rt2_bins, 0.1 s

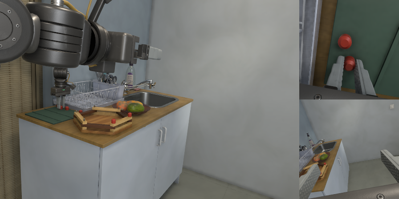R 589 -252 1287, 52 85 -9, 85 -52 0, 110. L 224 692 877, 0 0 -100, -58 -82 0, 19. Base. Camera 568 -764 1311, 13 96 -24, 99 -11 9

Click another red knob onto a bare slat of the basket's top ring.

0 128 128 128 128 128 128 0 128 128 137 128 128 128 255 128 128 128
